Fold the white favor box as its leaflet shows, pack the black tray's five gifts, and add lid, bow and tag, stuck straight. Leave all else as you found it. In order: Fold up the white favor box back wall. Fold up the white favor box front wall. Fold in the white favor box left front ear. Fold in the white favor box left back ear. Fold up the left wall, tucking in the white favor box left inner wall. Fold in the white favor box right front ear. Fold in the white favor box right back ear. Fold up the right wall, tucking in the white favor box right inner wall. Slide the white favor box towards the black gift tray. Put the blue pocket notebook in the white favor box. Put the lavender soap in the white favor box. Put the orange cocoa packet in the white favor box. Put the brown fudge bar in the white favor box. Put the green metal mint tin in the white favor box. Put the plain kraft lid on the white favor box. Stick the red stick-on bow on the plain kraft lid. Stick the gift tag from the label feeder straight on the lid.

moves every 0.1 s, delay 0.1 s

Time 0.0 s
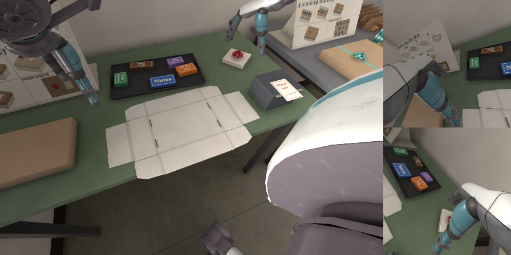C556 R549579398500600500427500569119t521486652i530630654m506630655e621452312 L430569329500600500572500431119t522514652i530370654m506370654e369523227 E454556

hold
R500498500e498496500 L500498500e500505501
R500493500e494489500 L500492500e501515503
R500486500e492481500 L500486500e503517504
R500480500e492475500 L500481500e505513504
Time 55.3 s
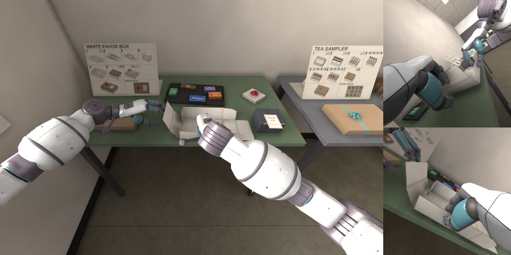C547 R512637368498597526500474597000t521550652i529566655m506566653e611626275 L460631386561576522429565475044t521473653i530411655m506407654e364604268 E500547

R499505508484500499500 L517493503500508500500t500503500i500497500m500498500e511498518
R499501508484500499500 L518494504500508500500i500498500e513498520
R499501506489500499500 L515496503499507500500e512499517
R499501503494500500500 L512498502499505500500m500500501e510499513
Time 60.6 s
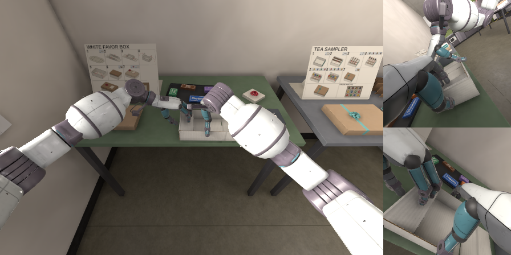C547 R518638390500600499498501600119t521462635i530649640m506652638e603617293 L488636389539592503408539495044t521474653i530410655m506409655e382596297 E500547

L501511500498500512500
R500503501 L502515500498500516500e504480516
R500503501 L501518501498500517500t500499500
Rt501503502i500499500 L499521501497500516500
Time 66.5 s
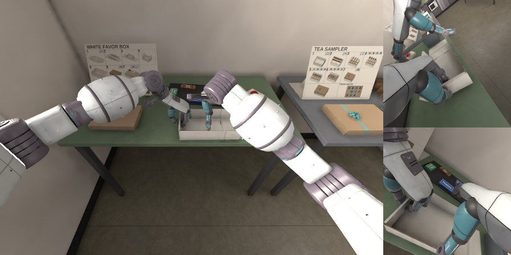C547 R518626390500600500498500600119t521455630i530660631m506660631e603613297 L486642390496600500400496494000t522451651i531431654m506429654e387581309 E500547

hold
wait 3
R499502501
hold
R500501501
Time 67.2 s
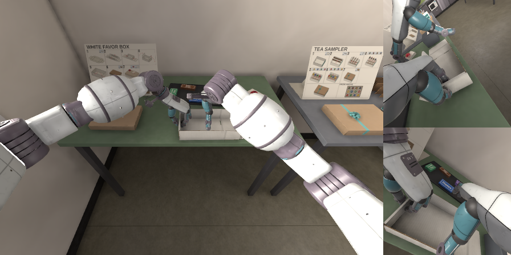C547 R518626390499600500498500600119t521456630i530660631m506660631e603613297 L486642390496600500400496494000t522451651i531431654m506429654e387581309 E500547

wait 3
Rt501502502i500497503m500499501
Rt502510510i500489512m500493508
Rt503519516i500478519m500486514
Rt498525517i500478516m500476518
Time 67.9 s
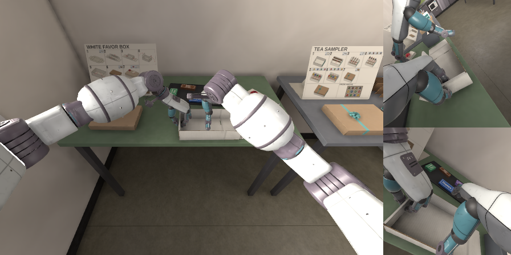C547 R518626390499600500498500600119t522461637i530653638m506656636e603613297 L486642390496600500400496494000t522451651i531431654m506429654e387581309 E500547

Rt501520512i500481511m500483513
Rt502512506i500489505m500487508
Rt500505502m500492504
Ri500498501
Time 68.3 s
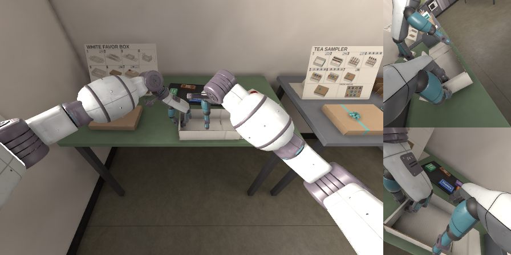C547 R518626390499600500498500600119t524485651i530631653m506635653e603613297 L486642390496600500400496494000t522451651i531431654m506429654e387581309 E500547

R499501501t498502500i500495501m500496501
R496501495503499500500t499505501i500491501m500494500
R491500487507499500500t499508502i500489501m500492501
R483500475513498500500t500510501i500490500m500490500
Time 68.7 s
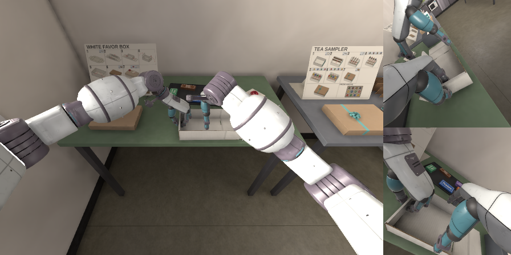C547 R517626388499600503497497600115t522489652i530622655m506627654e604613296 L486642390496600500400496494000t522451651i531431654m506429653e387581309 E500547

R476499465519497500500t500511500i500490500m500489500
R471501457523496501500t500511500i500489500m500489500
R470500455523496501500t500510500i500489500m500489500e506524467
R473501460520497501500t500510500i500489500m500489500e502520472 Lt504471487m501510496
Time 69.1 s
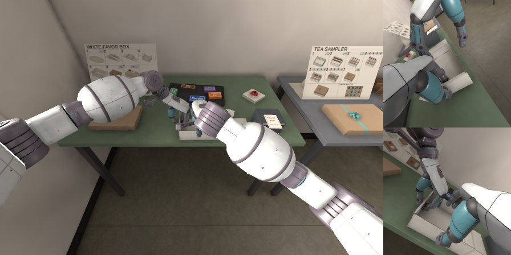C547 R506625373497595532493468595088t521503653i530608655m506613654e607622285 L486642390496600500400496494000t522451651i531431654m506429653e387581309 E500547

R477502469517497501500t500511500i500490500m500489500e499517478
R482503481511498500500t500511500i500495500m500489500e496513485
R487503492506499500500t500509500i500496500m500495500e494508493
R491503500t500503500m500495500e494504499
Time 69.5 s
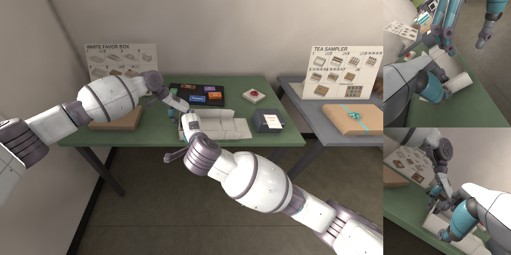C547 R497625362495586551491448585062t522516653i530598655m506599654e606629276 L486642390496600500400496494000t523451651i531431654m506429654e387581309 E500547

R493504502t500502500e495503501
R493503503t500503500i500496500e495502503
R493502503t499500500i501500500
R494502504t500501500i500501500
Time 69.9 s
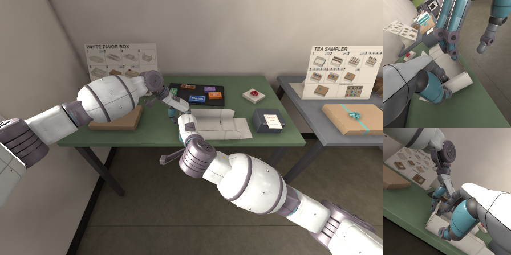C547 R494626363495585552491448585055t522520653i530594655m506596654e604630276 L486642390496600500400496494000t523451651i531431654m506429654e387581309 E500547

R494502504
R494503503
R494503503
R494503503
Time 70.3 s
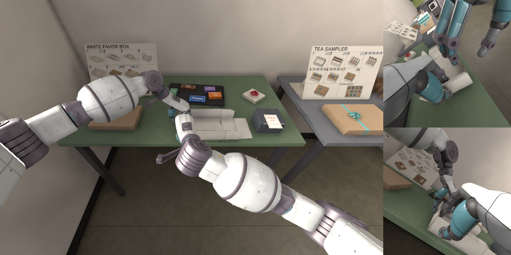C547 R491627364495585552491448585056t521520653i530596655m506596654e601631277 L486642390496600500400496494000t523451651i531431654m506429654e387581309 E500547

R494502503
R494503503
R494503503
R493503503
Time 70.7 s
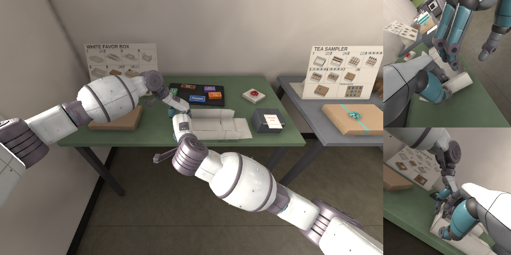C547 R489627365495585552491448585056t521520653i530596655m506596654e598632278 L486642390496600500400496494000t523451651i531431654m506429654e387581309 E500547

R493502503
R493503503
R494503503
R495503503e497499503
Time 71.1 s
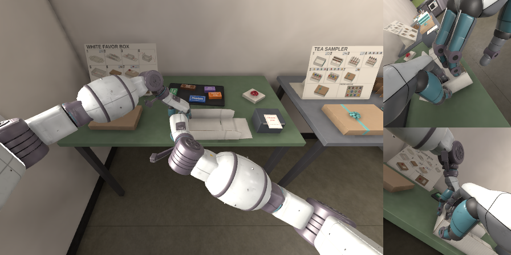C547 R486628366495585552491448585056t521520653i530596655m506596654e596633278 L486642390496600500400496494000t523451651i531431654m506429654e387581309 E500547

R495502503e497498503
R496502503e497500502
R497502502
R498501501
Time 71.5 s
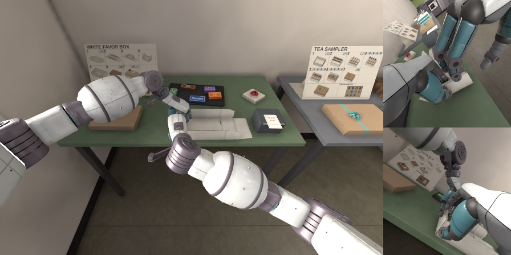C547 R484629367495585552491448585056t521520653i530596655m506596654e594632280 L486642390496600500400496494000t523451651i531431654m506429654e387581309 E500547

hold
hold
R500503500
R499506499
R499509498501500500500 Lt504470486
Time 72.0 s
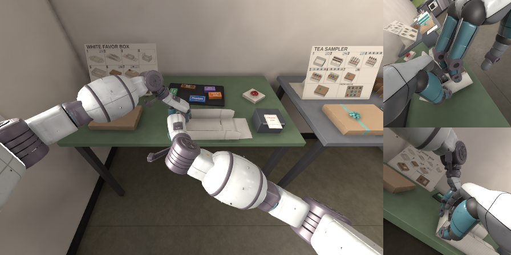C547 R484629367495585552491448585056t521520653i530596655m506596654e593633279 L486642390496600500400496494000t523451651i531431654m506429654e387581309 E500547

R499510497
R499511498
R499509501
R500509501
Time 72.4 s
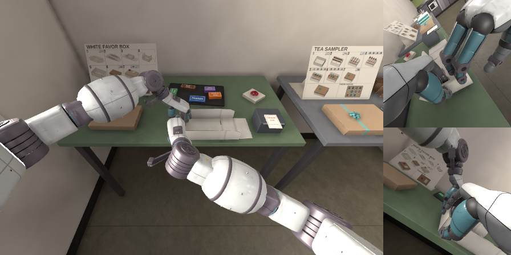C547 R483633365495585553491447584056t521520653i530596655m506596654e594634277 L486642390496600500400496494000t523451651i531431654m506429654e387581309 E500547

R500509501e502500498
R500512501e502500498
R500513501m499499501e501501497
R500513502m499498501e501502497
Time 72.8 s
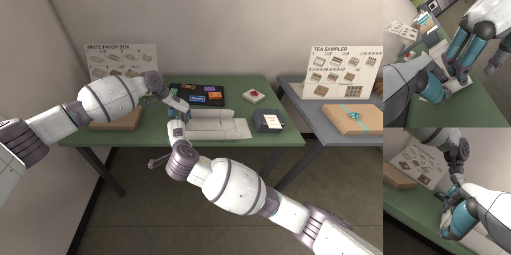C547 R483635366495584554491445583057t521520653i530596655m506598654e594635276 L485642390496600500400496494000t523451651i531430654m506429654e387581309 E500547

R500512503m500496501e500501499
Rm500495502
hold
R500511503496500501500m500494502
